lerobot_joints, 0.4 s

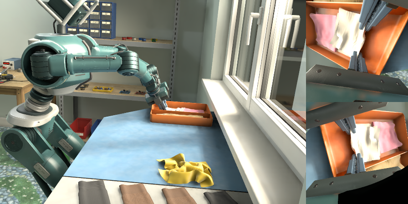R joints 94 -12 -115 74 70 -45 5, 495 199 771, 42 36 -83, 89 1 46, 3. L joints 81 66 -96 114 60 -58 -34, 495 282 770, 46 -7 -89, -89 -2 -46, 3. Torso joints 267. Base. Camera 530 -1302 1242, -6 96 -28, 100 8 6
{"right_j1.pos": 94.5, "right_j2.pos": -11.5, "right_j3.pos": -114.6, "right_j4.pos": 74.0, "right_j5.pos": 70.5, "right_j6.pos": -44.7, "right_j7.pos": 4.9, "right_grip.pos": 3, "left_j1.pos": 81.4, "left_j2.pos": 65.9, "left_j3.pos": -96.5, "left_j4.pos": 113.6, "left_j5.pos": 60.5, "left_j6.pos": -58.3, "left_j7.pos": -33.5, "left_grip.pos": 3, "t1.pos": 267.4, "forward.pos": 0.0, "left.pos": 0.0, "turn_left.pos": 0.0}

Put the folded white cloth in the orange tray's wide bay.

{"right_j1.pos": 93.8, "right_j2.pos": -11.6, "right_j3.pos": -114.7, "right_j4.pos": 73.7, "right_j5.pos": 70.9, "right_j6.pos": -44.8, "right_j7.pos": 4.5, "right_grip.pos": 1, "left_j1.pos": 80.9, "left_j2.pos": 66.1, "left_j3.pos": -96.6, "left_j4.pos": 113.5, "left_j5.pos": 60.6, "left_j6.pos": -57.9, "left_j7.pos": -33.6, "left_grip.pos": 1, "t1.pos": 267.2, "forward.pos": 0.0, "left.pos": -0.2, "turn_left.pos": 0.0}
